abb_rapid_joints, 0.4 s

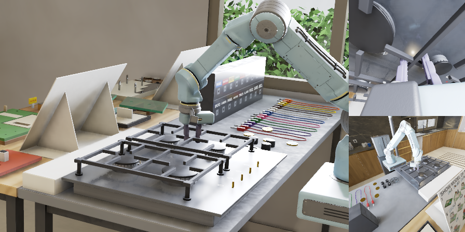R joints -35 44 -36 101 19 54 13, 573 97 88, 0 -1 -100, -70 -72 1, 27. Torso joints 517. Base. Camera -160 1706 585, 43 -87 -23, -89 -45 5
MoveAbsJ [-34.8,43.9,-35.7,100.7,18.7,54.5,13.0], vmax, fine, tool0;
g_MoveTo 26.6;
Set_torso [516.8];
Set_base [0.0,0.0,0.0];

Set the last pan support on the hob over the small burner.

MoveAbsJ [-35.0,43.6,-35.9,100.7,18.3,54.8,13.2], vmax, fine, tool0;
g_MoveTo 0.0;
